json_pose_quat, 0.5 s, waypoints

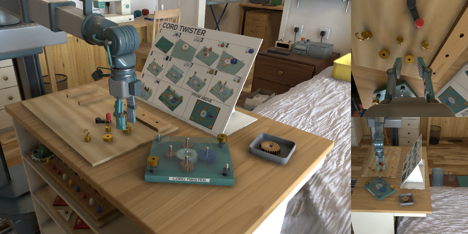R 734 61 45, 0 0 -100, -28 96 0, 38. Base. Camera 1342 -390 430, -61 66 -44, 73 69 2
{"arm": {"position": [0.734, 0.061, 0.045], "rotation": [0.000, 0.141, -0.990, -0.001], "gripper": 0.038}, "base": [0.000, 0.000, 0.000]}

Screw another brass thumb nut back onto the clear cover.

{"arm": {"position": [0.734, 0.061, 0.026], "rotation": [0.000, 0.149, -0.989, -0.001]}}
